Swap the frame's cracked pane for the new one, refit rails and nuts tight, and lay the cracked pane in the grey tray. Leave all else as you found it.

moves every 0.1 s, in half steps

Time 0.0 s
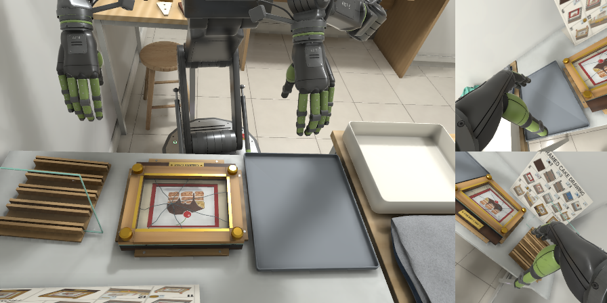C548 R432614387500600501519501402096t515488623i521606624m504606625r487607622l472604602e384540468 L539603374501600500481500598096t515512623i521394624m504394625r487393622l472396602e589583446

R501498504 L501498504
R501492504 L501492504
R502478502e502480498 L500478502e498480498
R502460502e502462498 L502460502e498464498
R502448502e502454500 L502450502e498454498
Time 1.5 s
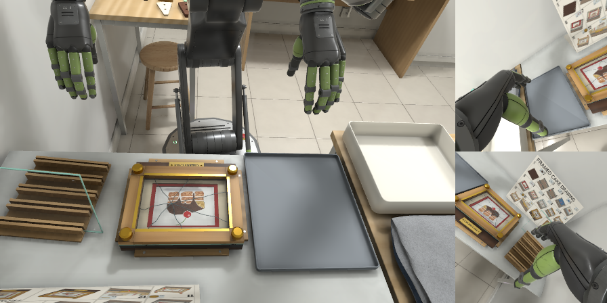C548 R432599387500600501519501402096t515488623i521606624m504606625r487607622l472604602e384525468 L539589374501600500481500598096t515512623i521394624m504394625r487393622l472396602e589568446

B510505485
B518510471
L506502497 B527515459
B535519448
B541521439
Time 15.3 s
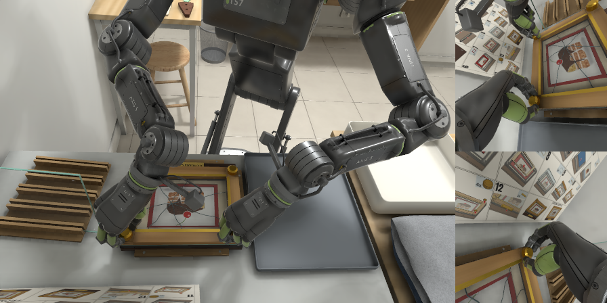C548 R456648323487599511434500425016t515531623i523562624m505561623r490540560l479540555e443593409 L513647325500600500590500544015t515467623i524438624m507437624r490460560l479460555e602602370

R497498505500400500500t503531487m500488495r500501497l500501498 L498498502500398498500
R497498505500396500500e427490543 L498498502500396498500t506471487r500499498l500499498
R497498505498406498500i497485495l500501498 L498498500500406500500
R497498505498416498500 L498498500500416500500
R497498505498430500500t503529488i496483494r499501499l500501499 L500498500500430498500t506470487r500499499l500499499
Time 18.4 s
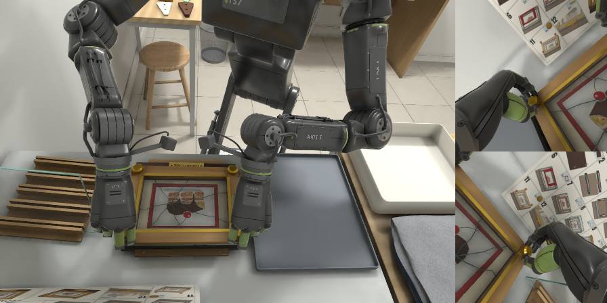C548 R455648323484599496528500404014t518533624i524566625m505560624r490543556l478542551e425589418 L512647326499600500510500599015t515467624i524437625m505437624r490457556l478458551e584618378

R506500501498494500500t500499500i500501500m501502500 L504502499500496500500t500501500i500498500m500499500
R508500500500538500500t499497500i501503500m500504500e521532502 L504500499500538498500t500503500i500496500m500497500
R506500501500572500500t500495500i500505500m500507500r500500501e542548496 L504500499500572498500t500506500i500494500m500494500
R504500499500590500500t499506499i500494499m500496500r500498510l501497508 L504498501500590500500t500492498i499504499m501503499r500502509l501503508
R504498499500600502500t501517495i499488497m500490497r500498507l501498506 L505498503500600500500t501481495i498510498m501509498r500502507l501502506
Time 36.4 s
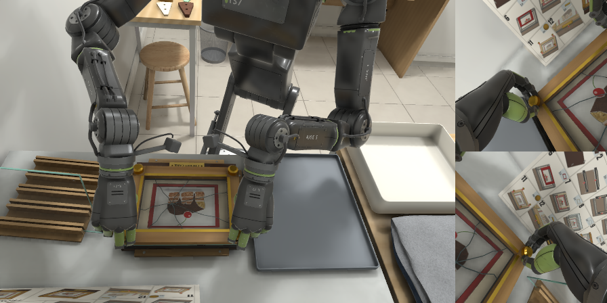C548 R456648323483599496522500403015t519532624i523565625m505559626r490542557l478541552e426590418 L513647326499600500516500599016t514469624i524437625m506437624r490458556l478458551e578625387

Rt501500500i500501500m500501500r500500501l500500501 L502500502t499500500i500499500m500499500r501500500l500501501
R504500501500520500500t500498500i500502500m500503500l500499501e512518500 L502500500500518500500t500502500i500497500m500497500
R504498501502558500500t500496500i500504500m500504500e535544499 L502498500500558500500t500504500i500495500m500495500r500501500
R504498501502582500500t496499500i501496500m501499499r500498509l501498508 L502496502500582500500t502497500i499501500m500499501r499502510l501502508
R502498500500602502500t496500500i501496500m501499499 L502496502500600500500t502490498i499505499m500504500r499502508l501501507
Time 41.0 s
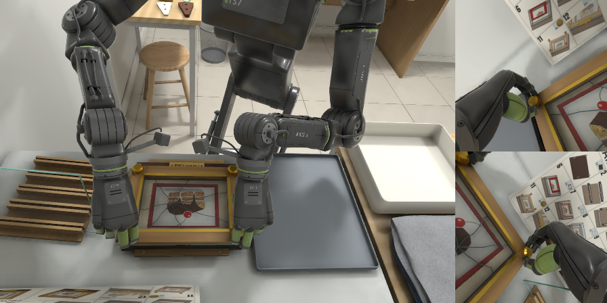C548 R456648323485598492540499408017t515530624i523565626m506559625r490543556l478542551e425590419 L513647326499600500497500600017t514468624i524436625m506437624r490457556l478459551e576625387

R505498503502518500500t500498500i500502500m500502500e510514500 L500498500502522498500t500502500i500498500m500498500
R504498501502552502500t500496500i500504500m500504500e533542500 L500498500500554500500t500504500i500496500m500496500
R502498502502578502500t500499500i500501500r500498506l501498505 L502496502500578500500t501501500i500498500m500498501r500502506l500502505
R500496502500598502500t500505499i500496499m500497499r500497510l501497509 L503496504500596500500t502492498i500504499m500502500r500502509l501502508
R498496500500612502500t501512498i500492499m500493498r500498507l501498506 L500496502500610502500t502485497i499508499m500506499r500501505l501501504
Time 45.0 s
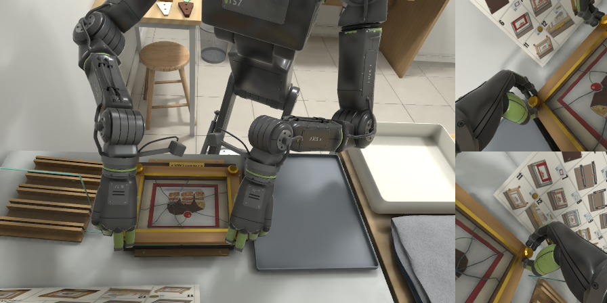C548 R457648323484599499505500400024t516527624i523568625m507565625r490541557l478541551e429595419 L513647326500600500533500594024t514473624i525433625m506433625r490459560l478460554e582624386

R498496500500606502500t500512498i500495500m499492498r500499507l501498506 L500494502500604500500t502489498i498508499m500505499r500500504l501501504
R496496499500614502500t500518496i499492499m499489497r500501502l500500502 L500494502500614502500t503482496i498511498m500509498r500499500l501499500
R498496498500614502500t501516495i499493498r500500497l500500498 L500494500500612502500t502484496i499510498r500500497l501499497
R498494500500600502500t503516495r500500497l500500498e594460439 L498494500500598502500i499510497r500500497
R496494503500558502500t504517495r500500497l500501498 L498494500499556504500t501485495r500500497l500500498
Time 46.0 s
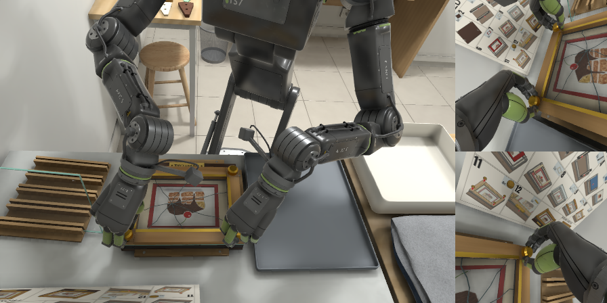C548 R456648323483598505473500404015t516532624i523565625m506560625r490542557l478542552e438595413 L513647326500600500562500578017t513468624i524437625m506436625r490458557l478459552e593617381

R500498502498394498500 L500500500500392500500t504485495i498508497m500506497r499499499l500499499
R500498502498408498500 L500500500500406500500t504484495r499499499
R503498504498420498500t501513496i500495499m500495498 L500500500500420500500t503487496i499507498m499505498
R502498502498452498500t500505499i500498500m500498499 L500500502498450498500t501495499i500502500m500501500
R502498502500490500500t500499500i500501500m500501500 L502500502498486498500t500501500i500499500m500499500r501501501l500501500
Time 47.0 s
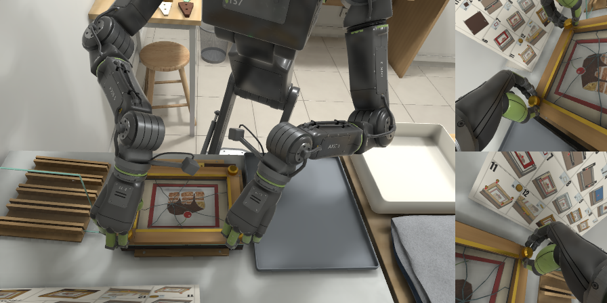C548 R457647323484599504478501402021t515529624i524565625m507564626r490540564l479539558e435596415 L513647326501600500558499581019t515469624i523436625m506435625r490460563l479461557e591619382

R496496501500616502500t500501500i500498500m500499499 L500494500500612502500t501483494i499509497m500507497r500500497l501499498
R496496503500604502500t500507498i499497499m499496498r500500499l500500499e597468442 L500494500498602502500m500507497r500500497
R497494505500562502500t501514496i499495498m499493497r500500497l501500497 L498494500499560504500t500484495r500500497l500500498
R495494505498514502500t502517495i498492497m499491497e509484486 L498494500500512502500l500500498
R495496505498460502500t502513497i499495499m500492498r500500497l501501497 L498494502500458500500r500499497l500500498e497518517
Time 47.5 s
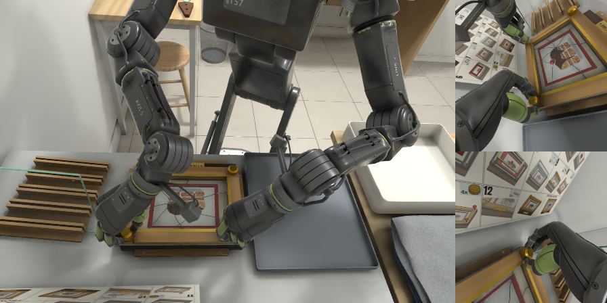C548 R457647323490599513422500438017t515531624i524563624m506563625r490540563l479539557e451592405 L513647326500600500596500528016t516468624i524437625m507436625r490460559l479460554e596610375

R497498505500418502500t501512497i499497499r500500497 L498496502500418500500
R497498505500396500500t500514496i499496499m500493497l500500498e406506549 L498498502500396500500r500499498l500499498
R497500505498386500500t499516495i499494498r500500497l500500498 L498498500500388500500
R497500505498394500500l500500498 L500498500500394500500
R497498505498410498500t498515495r500501497l500501498 L500498500500408498500r500499499l500499499
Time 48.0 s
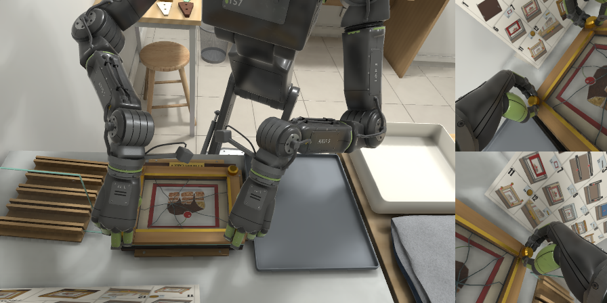C548 R457647323483598500500500400017t517531624i523563625m506562625r490540559l479540554e430592416 L512647326499600500537500593016t514468624i524438625m507435625r490458557l478459551e587622384

R498498502498418498500m499492496l500501498e466478515 L502500500500420498500
R498498502498444500500 L502500500500446498500
R500498502498476500500t497515496i500491498m500493497r500501498l500501499 L502498500500476498500
Rt498512497i500491498m500495498l500501499 L504498501
Rt498513496i499490497m500494498r500501499
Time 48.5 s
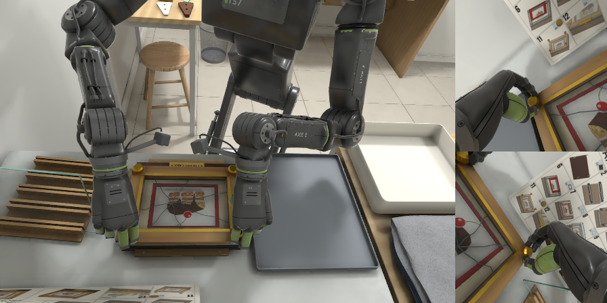C548 R456648323484598492540499408016t515532624i523566625m506561624r490542556l478541552e425589419 L512647326500600500496500600016t514468624i524438625m507436625r490458556l478458551e576624386

Rt499512496i499491497m500495498 Lt502485496i499506499m499507498r499499500
Rt500506498i500496499m500498499 L504500501500504500500t501493498i499503499m500503499r500499500
R502498502502504500500t501500500i500501500m500501500 L504500501500506500500t500501500i500499500m500499500r500501500
R504498501502528500500t501497500i500503500m500503500e518522498 L504500501500530500500t500503500i500497500m500497500r500501500
R504496501502562500500t501495500i500505500m500504500e538546497 L504498499500564500500t499504500i500496500m500495500
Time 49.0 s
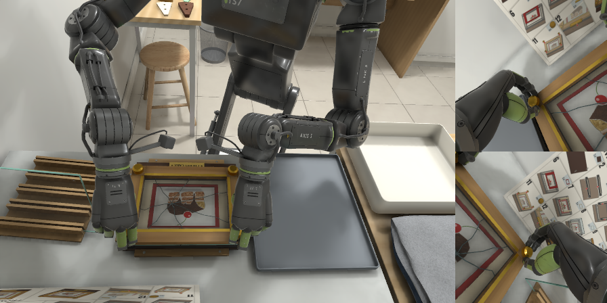C548 R456648323484599496526500403021t514529624i523567625m506563625r490542556l478542551e426591419 L512647326500600500512500599021t515471624i524435625m506433625r490458556l478458551e578624386

R504496499500584502500t501499501i500496500m500501501r500498510l501498508 L504496499500586500500t500498500i499500500m500500501r500502510l501503509
R500496498500600502500t500499501i500496500m500501501 L502494502500602500500t501492499i499504500m500504500r500502509l501503508
R498494498500612502500i500495500m500501500 L500494502500614500500t502488498i499506499m500507499r500500504l501501503
R498496500500612502500t500502500i500499500m500499500 L498496502498612502500t501489497i499507498m500505498r500500497l501500497
R498496502500606502500t501507498i500498499m500497499r500500499e598470440 L498494500499604504500t500489497i499508498m500505498r500500497l501500497
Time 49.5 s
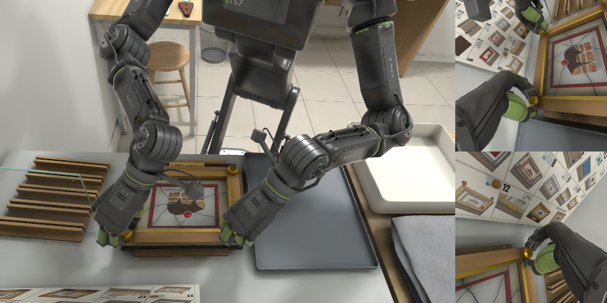C548 R457647323488599511436501424021t515528625i523565625m506564625r490540566l479539559e445597410 L513647325501600500588499547017t516468624i523436625m507435625r490460562l479461555e596614378

R499494504500572502500t501512497i500496499m500495499r500500497l500500497 L498492502499572504500r500500497l500500498
R497494505t501512497i499494498m500495498e524474479 L498494502r500500497l500500498
R496496503498474500500t501508498i499496499m500497499r500500497e467494509 L498494502500476502500t499490497i499507498l500499498
R496498503498428500500t501507498r500500497l501500498 L499496504500428500500t499493498i500505499m500502500r500499497l500499498e495530527
R497498505500400500500t501509498m500497499r500500497l501501498 L499498504500402500500
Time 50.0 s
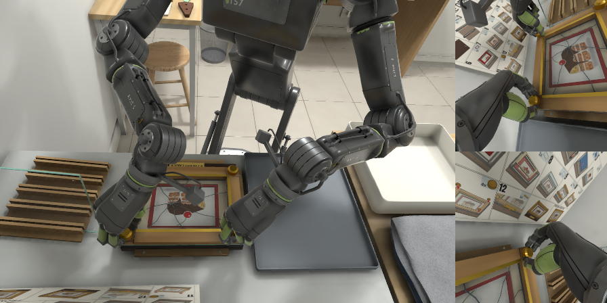C548 R457647323486599509446500416017t516531624i523564625m506562625r491540561l479540555e444593408 L513647326500600500581500558017t513468624i524436626m507435625r490459558l479460552e596613377

R499498504500388500500t500510497i500496499r500500497l500501498 L498500502500390500500t501492498m500503499l500499499
R498498502498390500500t499510497i499495499m500496499r500500497l500500498e423490546 L498500500500390500500t502491498i498506498m499505498r499499499l500499499
R498498502498402498500l500500498 L500500500500402500500t503490497
R500498502498412498500r499501498l500501498 L500502500500414498500t503489497r500499499l500499499
R500498502496436499500t499505499i500497499m500498499r500501500l500500499 L502500502500438498500t501494498i500503499m500502499
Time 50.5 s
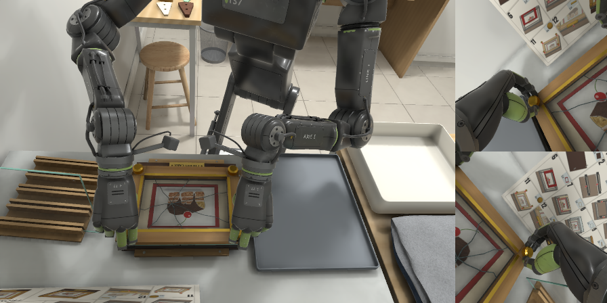C548 R456648323484599496527500404017t516531624i523565625m506562625r490540558l479541552e427591418 L512647326499600500510500599016t514468624i524437625m506436625r490458556l478459551e580623385

Rt501500500i501500500m500500499r500500501l500500501 L502500502t499500500i501500500m501499500r500501500l500500501
R502498500500514500500t500498500i500501500m500503500e508512500 L502500500500516498500t500502500i500498500m501497500r500501501l500501501
R502498500502554502500t500496500i500503500m500505500 L502498502500556498500t500504500i500495500m500495500
R502496500502580500500t498499500i500499500m500499501r500500507l500499507 L502496502500580500500t502499500i499501500m500499500r500501508l501502507
R502494500500598500500t499503500i500497499m500498500l500499506 L502494502500598500500t502495499m500502500r500501509l501502508
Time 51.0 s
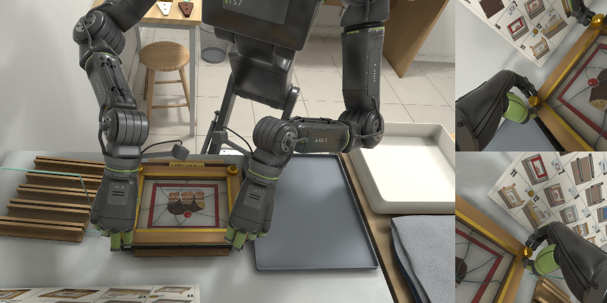C548 R456647323484599501496500400022t515528624i524567626m506564625r491540563l479540557e430594418 L513647326501600500542500591022t514471624i524435626m506433625r490460561l478461556e586622384

R500496500500610502500t500509499i499494499m500496499r500501503l500499503 L500494502500612500500t502490498i499506499m500505499r500500505l501501504
R500494498500612502500t501512497i499494498m500496498r500500497l501500497 L500496502500612502500t501487497i499507498m500506499r500499498l500499498
R500496500500608502500l501501497 L500494500500606502500t500489497r500500497l501500497
R500494502500580502500t503511497i499494499m500497499r500500497e580466452 L498492500499578504500r500500497l501499498
Rt505511497i499495499r499500497l500500498 L498494500499536504500t499491497m500504498r500500497l501499498
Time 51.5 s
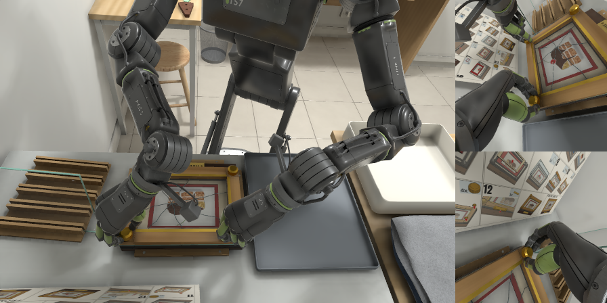C548 R456647323490599514421501439016t513531624i524564625m506562624r491540561l479540556e451593405 L513647325500600500596500527017t516468624i524436625m506436625r490460561l479460555e597610374

R496494503498482502500l500500498e478492504 L496494503500484502500l500500498e491518514
R498496502498432500500r500501497l500500498 L496496503500434500500r500500497l500500498e483542538
R498498502500402500500 L498498502500402500500
R500498502500388500500t502511497r500501498l500501498e410500548 L498498500500388500500r500499498l500499498
R502498502498388498500 L500500500500388500500
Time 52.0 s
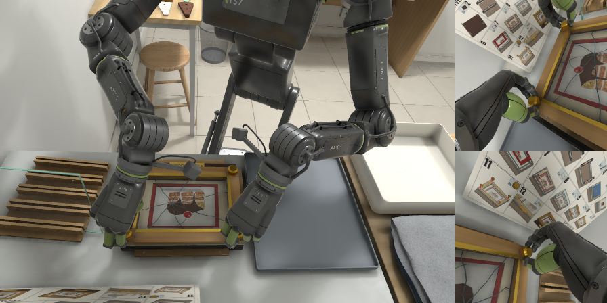C548 R456648323482598503483500401016t516531624i523565625m506561624r490541557l478541552e435593413 L512647326500600501553500585017t514468624i524437625m506436624r490459558l479459552e591619383

R502498502498402498500 L502500500500402500500
R502498502498414498500r500501499l500501499 L502500500500416498500r499499499l500499499
R502498502500434498500t501506498i500496499m500499499 L502500500500434498500t501494498i499503499m500502499r500499499
R502496502500468498500t500501500i500499500m500499500r500500501l500499500e491488504 L504500501500466498500t500499500i500501500m500501500r500501500l500501500
R505498503500506500500t500498500i500501500m500502500r500499501l500499501e504504499 L504498501500508498500t500501500i500498500m500498500r500501501l500501501
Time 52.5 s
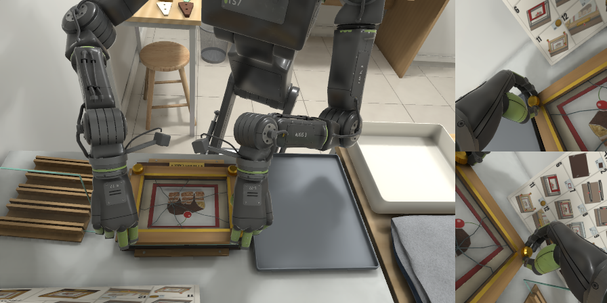C548 R456648323485599493538499407018t516530624i523566625m506561624r490541557l478541552e425590419 L512647326500600500499500600018t514469624i524436625m506435624r490459557l478459551e575625388

R506498501500548502500t500496500i500503500m500504500e529538500 L504498501500550500500t500503500i500496500m500496500
R504496501500578502500t499500500i500499500m500502501r500499505l501499505 L504496501498580500500t501500500i499499500m500498501r500500505l501501505
R500494500500600500500t500505499i500497499m500498500r500499508l501498507 L502494502498600500500t501495499i499504499m500502500r500500508l501502507
R498496498500612500500t501510498i500494499m500495499r500500504l501499504 L500494500500612500500t502490498i499507499m500505499r500500504l501501504
R498498498500614502500t501512497i499494499m500494498r500501498l500501498 L498494500500614502500t501489497i499507498m500506498r500499498l500499498
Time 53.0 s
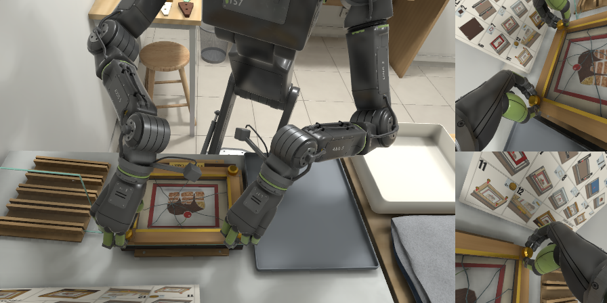C548 R456647323486599507458500409018t514530624i524564625m506562625r490540563l479539558e437597414 L513647325502600500573499568018t515468624i524435625m506436624r490459563l479461558e592619382

R498496500502612502500i499495499r500500497l501501497 L498494500500612502500r500500497l501500497
R496494503500586502500t503511497r500500497e582462449 L498492502499586504500i499507498m500503499r500500497l501499498
Rr500500497l500501498 L498492502r500500497l500499498
R497496505498484502500e478492502 L496494503498484502500t500492498i500506499m500501500l500500498
R497496505498434502500r499501497l500500498 L497496505500434500500t500494499i500505499r500499497l500500498e495530527
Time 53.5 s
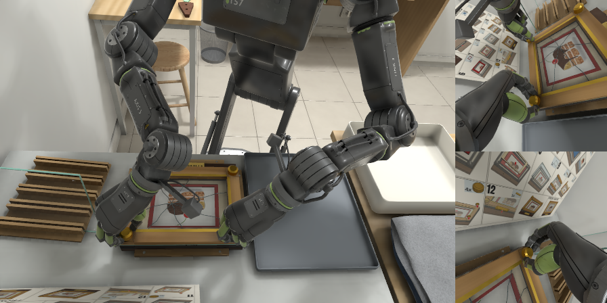C548 R457647323488599512430500429017t515531624i523564625m506562625r490541558l478541553e450593406 L513647325500600500592500539017t514469624i524436625m507436624r490459558l479460553e596612376

R497498505500402500500l500501498 L497498505500402500500t500493498l500499498
R498498502500388500500 L498500502500388500500t502492498i499505499m500502499
R500498502498388500500 L498500502500390500500t503491498m499503499r499499499
R501496504498400498500t500511497m500497499r500502499l500500499e439482532 L500500502500400500500t504490497i499506498
R500492502500410498500 L500500500500410500500r499499499
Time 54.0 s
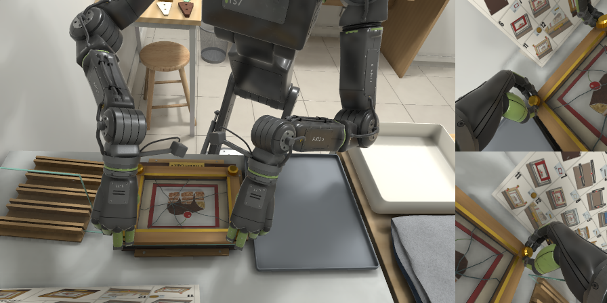C548 R456647323483599497520500402017t516531624i524565625m506562625r490542556l478542551e428592418 L513647326499600500519500598017t514469624i524437625m506437624r490458556l478459551e584623385

R500490502498434498500 L500500500500434498500
R502490500496470499500 L500500502500468498500
R502492500t499510497i499494498m500496498
hold
R502492500500500500500
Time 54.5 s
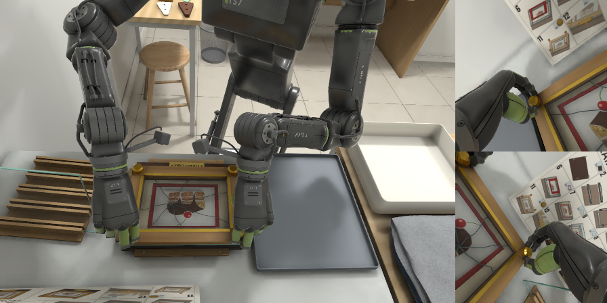C548 R456647323485599492540499408017t516531624i524564625m506562625r490543556l478542551e425591419 L513647326500600500497500600017t514469624i524437625m506437624r490457556l478459551e575625387

hold
hold
R502496502500502500500t499505499i500497500m500498500 L500498502500502500500t502495499i499503500m500501500
R502500502500510500500t500501500i500501500m500500501 L500498502500510500500t500501500i500501500m500501500
R502500502500538502500t500498500i500502500m500502500e520524498 L500498500500540500500t500502500i500498500m500498500
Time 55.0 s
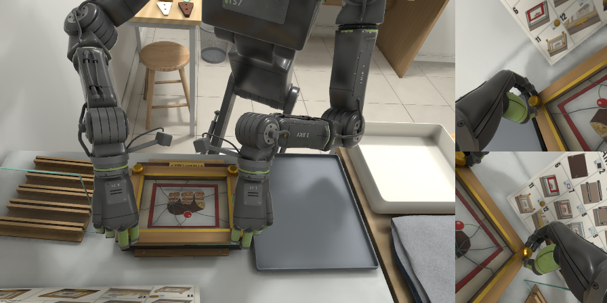C548 R456647323484599493534499406019t516529624i524565625m506562626r490543556l478542551e425591419 L513647326500600500504500600019t514470624i524436626m506437624r490457556l478459551e576625387

R500500502502570502500t500496500i500505500m500505500 L500496500500570500500t500504500i500496500m500496500
R500500502502590500500t499504499i500498500m500497499r500497510l501497508 L502494502498588500500t502497500i499502500m501500501r501502510l501502508
R500498500502604502500t500509498i499495499m500494498r500497508l501498507 L502494502498604502500t502492499i499506499m501503500r501502508l501502507
R500498502502614502500t501514497i499492499m500492498r500499503l501499503 L500496502500612502500t502488497i499508498m500506498r500500503l500501502
R500498502500614502500r500500497l501501498 L500496500500610502500r500500497l500500498
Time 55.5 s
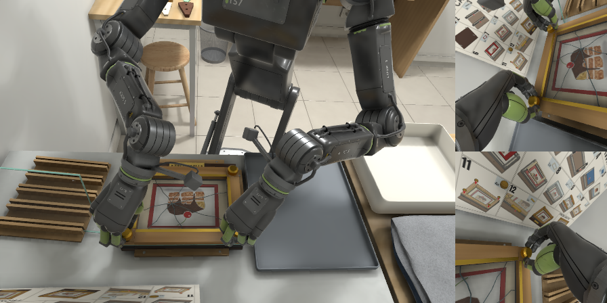C548 R456647323487599509446501416017t514530624i523564625m506560624r490540562l479539557e440596412 L513647326501600500582499557017t516469624i524437625m506436625r490459562l479460557e594617380

R500498502500600502500e595464443 L500494500500598502500t500490497
R500498502500556502500r500500497l500501498 L500492500498556502500m500504499r500500497l501499498
R498498502500506502500t504512497r500501497l500500498e506484489 L498494500498506502500l501499498
R499498504500454500500l500500498e449502518 L498496502500454500500t498490498r500499497l500499498
R501500504500416500500 L498498502500416500500
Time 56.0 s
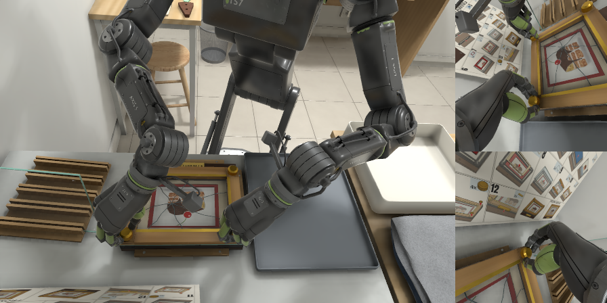C548 R456647323488599512430500428017t514530624i523563625m506560625r490541558l479540553e447592407 L513647326500600500591500540017t515469624i524437625m506436625r490459559l479460553e596612376

R501500504500394500500r500501498l500501498 L498498502500396500500t500492498r499499498l500499498e467546539
R503502504500386500500 L500500500500388500500t501490497m500505498
R503500504498394498500e430486540 L500498500500394500500r500499499
R503496504498408498500t501512497r499501499l500501499 L502494500500408500500i499504499r500499499
R503494504500422498500 L502494500500420500500
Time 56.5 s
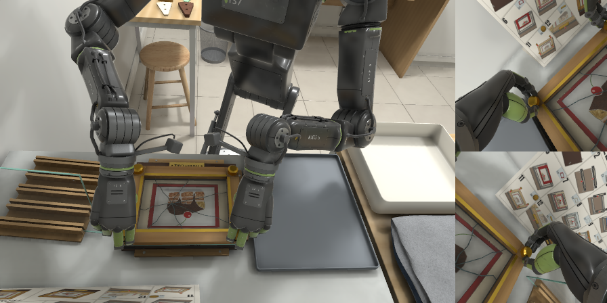C548 R456647323483599495526500403016t516531624i524564626m506560625r490542556l478542551e427590418 L512647326499600501513500599017t514469624i524438625m507435625r490457556l478459552e582623385

R505492503498450500500 L504492501500448498500
R505492503498480500500
L504494501
hold
Rt500509498m500497499 Lt501492498i499504499m499504499
